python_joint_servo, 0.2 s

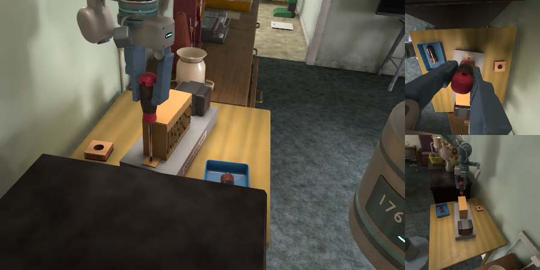R joints 34 41 89 0 51 107, 534 -342 215, 0 1 -100, 63 -78 -1, 31. Torso joints 265. Base. Camera 672 227 519, -36 -75 -56, -92 39 7
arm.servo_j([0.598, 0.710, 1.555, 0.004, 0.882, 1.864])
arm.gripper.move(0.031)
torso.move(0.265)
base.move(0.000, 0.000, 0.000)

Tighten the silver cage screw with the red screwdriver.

arm.servo_j([0.604, 0.711, 1.565, 0.006, 0.866, 2.112])
arm.gripper.move(0.021)
